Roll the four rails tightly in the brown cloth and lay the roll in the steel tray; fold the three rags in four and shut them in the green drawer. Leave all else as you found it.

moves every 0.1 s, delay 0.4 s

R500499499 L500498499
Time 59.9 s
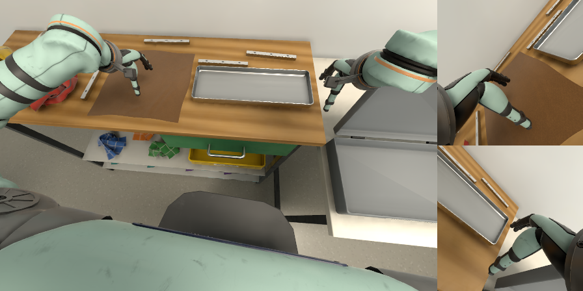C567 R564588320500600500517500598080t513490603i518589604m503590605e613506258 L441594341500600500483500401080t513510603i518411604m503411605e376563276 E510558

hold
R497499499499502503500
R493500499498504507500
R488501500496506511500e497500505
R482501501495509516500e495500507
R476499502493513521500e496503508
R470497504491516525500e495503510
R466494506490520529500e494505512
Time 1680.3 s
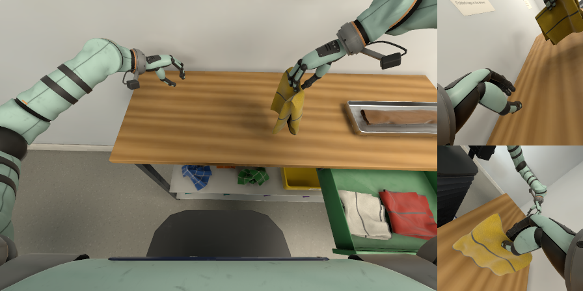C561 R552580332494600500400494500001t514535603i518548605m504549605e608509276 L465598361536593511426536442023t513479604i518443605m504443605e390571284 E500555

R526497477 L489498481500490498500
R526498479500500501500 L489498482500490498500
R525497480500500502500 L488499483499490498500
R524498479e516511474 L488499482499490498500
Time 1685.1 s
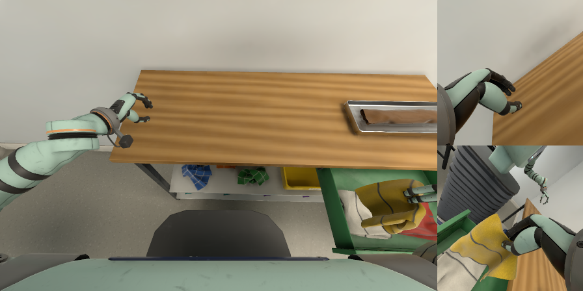C561 R615604266489599501401489508001t514535603i518548605m504549605e625525208 L446598328530587538490543410023t513479604i518443605m504443605e372582245 E500555

R523503500500502494500
R523503500500501494500
R523502499499501494500
R523502499499502494500
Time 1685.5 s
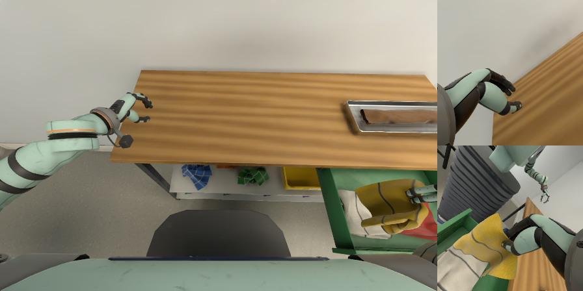C561 R619604266492600500401492509001t514535603i518548605m504549605e626525208 L446598328530587538490543410023t513479604i518443605m504443605e373582245 E500555

R522502500500502494500
R522503500500502493500
R522506499499501493500e502503506
R521508498499501494500
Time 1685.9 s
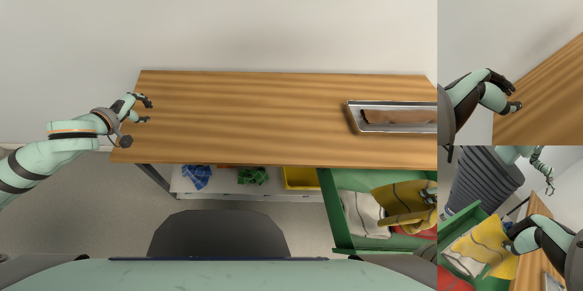C561 R629606266500600499401500512001t514535603i518548605m504549605e626524211 L446598328530587538490543410023t513479604i518443605m504443605e372582245 E500555

R521508499499502494500
R521509499499502493500e502497514
R521509498500501493500e502496516
R519509499500501494500e502498515
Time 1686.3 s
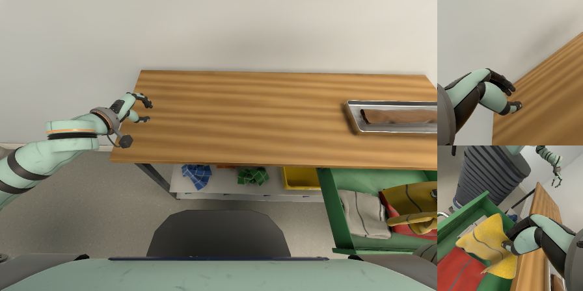C561 R641609266510599498402510514001t514535603i518548605m504549605e628524215 L446598328530587538490543410023t513479604i518443605m504443605e372582245 E500555

R511510499499501494500e502499513
R503512499499500495500e501499510
R499513499500500496500
R497512499500500497500
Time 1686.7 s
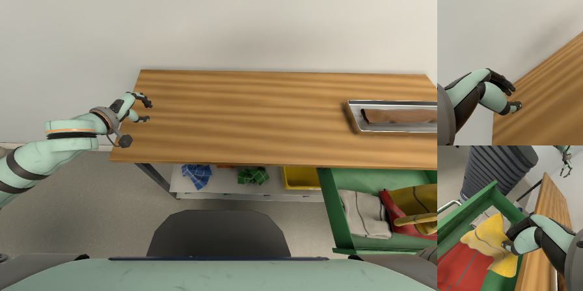C561 R649613265518598497403518516001t514534603i518548605m504549605e628523220 L446598328530587538490543410023t513479604i518443605m504443605e372582245 E500555

R494511499500500497500
R490510499500499498500
R487509499
R487508498500499499500
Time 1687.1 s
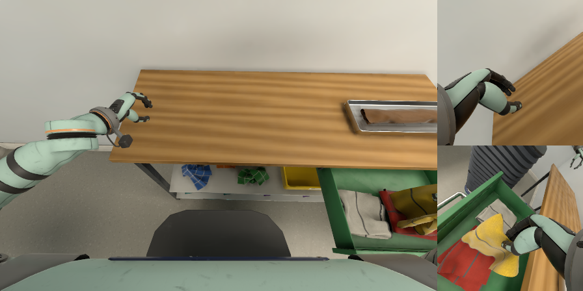C561 R651620265524597495405525516001t514534603i518548605m504549604e629524225 L446598328530587538490543410023t513479604i518443605m504443605e372582245 E500555

R484505498500498499500
R480502499500498500500
R478501500500498500500
R479500499500498500500
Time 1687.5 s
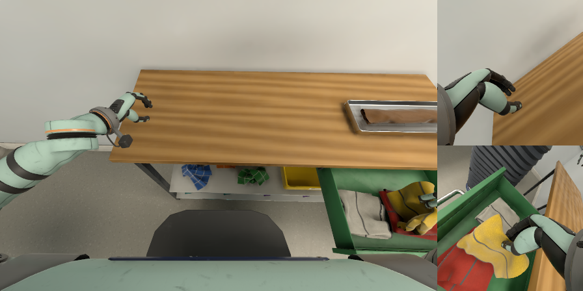C561 R647625265526596495405527515001t514534603i518548605m504548604e629524226 L446598328530587538490543410023t513479604i518443605m504443605e372582245 E500555

R487499499
hold
hold
hold
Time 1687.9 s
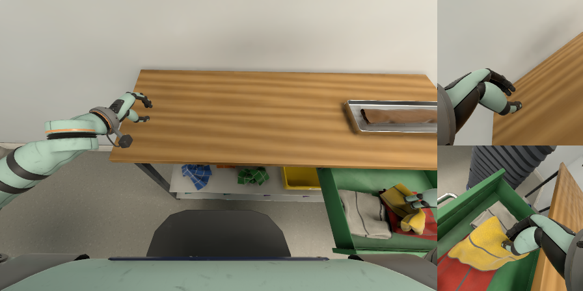C561 R639627265527596496405528512001t514534603i518548605m504548604e629523225 L446598328530587538490543410023t513479604i518443605m504443605e372582245 E500555

hold
hold
hold
hold
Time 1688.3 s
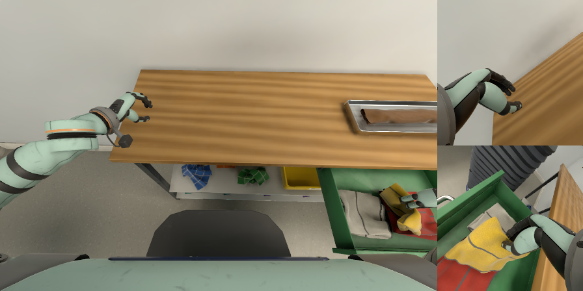C561 R637627265527596496405527512001t514534603i518548605m504548604e629523224 L446598328530587538490543410023t513479604i518443605m504443605e372582245 E500555

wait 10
R490500499500499500500
R480502499
R477503499500499500500
R478503499500499500500
R479506499501499500500
R479509499501498500500
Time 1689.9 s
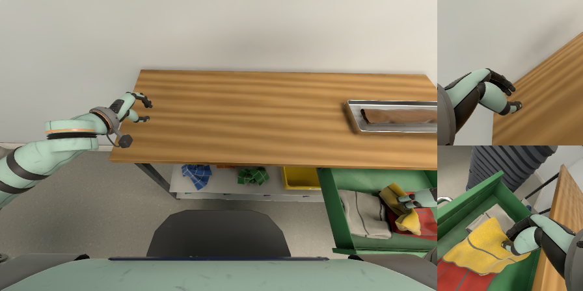C561 R633628265527596496404527511001t514534603i518548605m504548604e629523224 L446598328530587538490543410023t513479604i518443605m504443605e372582245 E500555

R480510499
R481510499500499501500
R482512499500499502500
R484513499500499503500
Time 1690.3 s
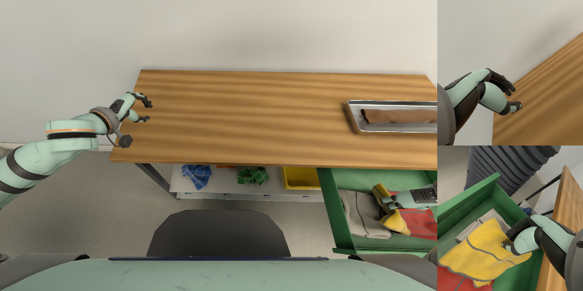C561 R624631265528596497404528509001t514534603i518548605m504548604e629523226 L446598328530587538490543410023t513479604i518443605m504443605e372582245 E500555

R486513499500499503500
R487513499501499503500
R488513499501499504500
R490513499500500505500
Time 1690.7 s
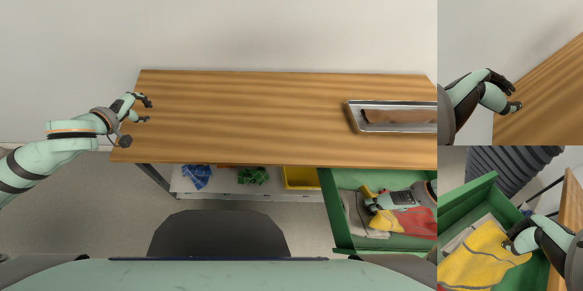C561 R617636265526597497404526508001t514534603i518548605m504548604e630525230 L446598328530587538490543410023t513479604i518443605m504443605e372582245 E500555

R491513500500500505500
R491511500501500504500
R495506499501500502500
R498501498500500501500
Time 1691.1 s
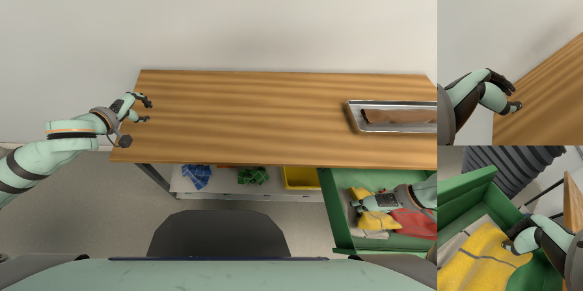C561 R611643265520598498402521506001t514534603i518548605m504548604e631529236 L446598328530587538490543410023t513479604i518443605m504443605e372582245 E500555

R499498499
hold
hold
R500502499500500505500
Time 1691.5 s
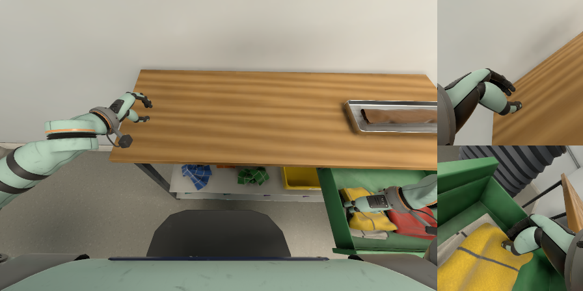C561 R608647265516599498401516507001t514534603i518548605m504548604e631533241 L446598328530587538490543410023t513479604i518443605m504443605e372582245 E500555

R499504499501500509500t500507497i499493497m500497499
R499502499501500509500t499496500i500502500m500504500
R500500499501500508500t499493501i500503500m499503500
R500499499501500507500t499486502i500510501m499509501
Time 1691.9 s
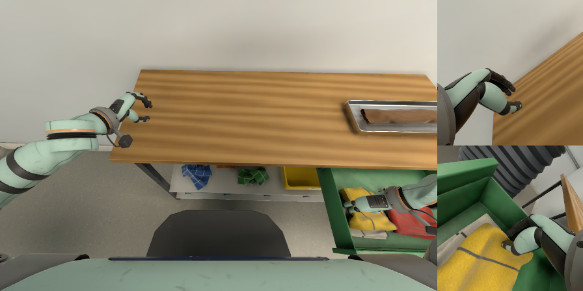C561 R608648265512599498401512507001t514534603i518548605m504549604e631534242 L446598328530587538490543410023t513479604i518443605m504443605e372582245 E500555

R500498499500500506500t499492502i500505501m500503501
R500493500500500506500t500491500i500508500m500507500
R499488500501500505500t500498500i500501500m500501500
R499486499501500504500t500494500i500506500m500506500
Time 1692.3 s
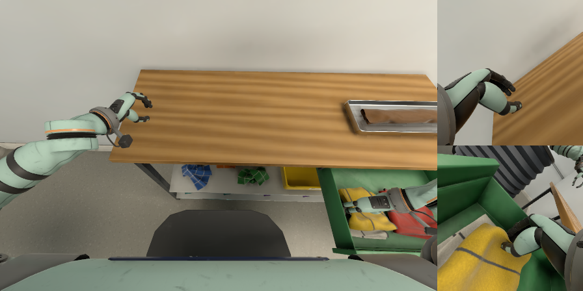C561 R608649265501600500400501507008t513530603i518550605m504551604e631536243 L446598328530587538490543410023t513479604i518443605m504443605e372582245 E500555

R499486499500500504500t500493500i500507500m500507500
R501483499500501503500
R503480499500501502500
R504479498500501502500
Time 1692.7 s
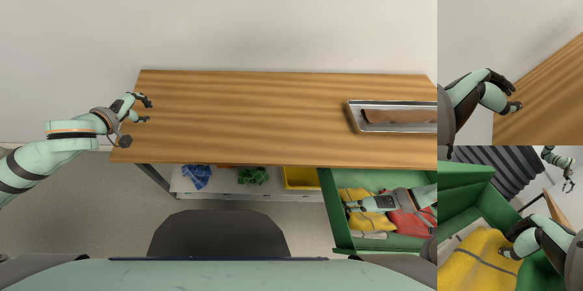C561 R607646265493600500400493507023t513521604i518557605m503557605e631536242 L446598328530587538490543410023t513479604i518443605m504443605e372582245 E500555

R503479498500502502500
R503479498500502502500
R503479498500502502500t500501500
R503478497500503501500i500499500m500499500
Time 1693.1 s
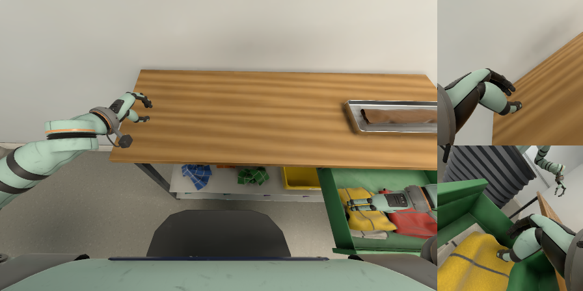C561 R609637265488599501401488508036t512515604i518564605m503564605e631530237 L446598328530587538490543410023t513479604i518443605m504443605e372582245 E500555

R502478494500505500500t500502500i500498500m500498500
R502479493500506500500t500504500i500497500m500499500
R502478493500506501500t500502500i500498500m500498500
R502478493500506501500t500503500i500498500m500499500
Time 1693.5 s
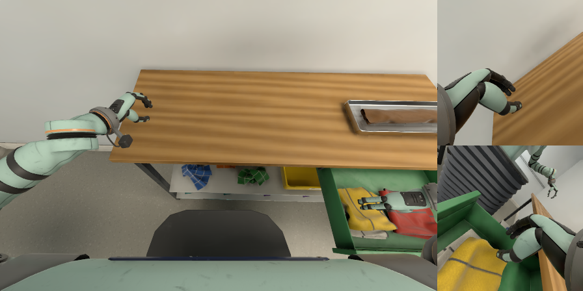C561 R610629265486599501402486511036t512515604i518564605m503564605e630526232 L446598328530587538490543410023t513479604i518443605m504443605e372582245 E500555

R502480493500506500500t501508499i500495499m500497500
R500487496t500502500i500498500m500499500
Rt500498500i500501500
R500499499
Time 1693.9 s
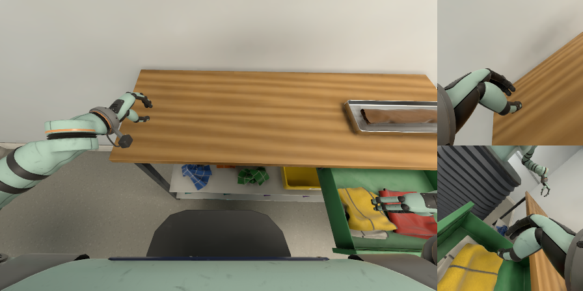C561 R611619262486599502403486521031t513518604i518561605m503562605e627518222 L446598328530587539490543410023t513479604i518443605m504443605e372582245 E500555

hold
R500499498t500501500i500499500m500498500
R502501491502503499500t500504500i500497500m500499500
R505504484503506498500t500501500i500498500m500498500
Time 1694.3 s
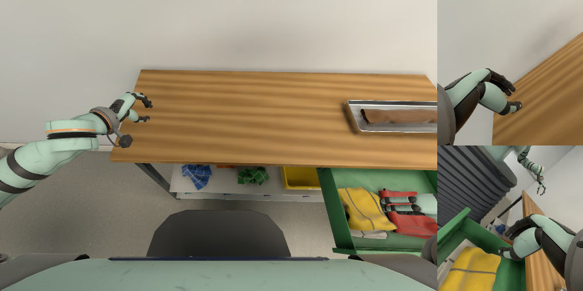C561 R611616261487599503404486524028t513520604i518560605m503561605e626516219 L446598328530587538490543410023t513479604i518443605m504443605e372582245 E500555

R506505482504507498500t500502500m500499500
R506506482504507498500t500506499i500496500m500497500
R506506481503508498500t500503500i500497500m500496500
R505506481503508498500t500503500m500499500
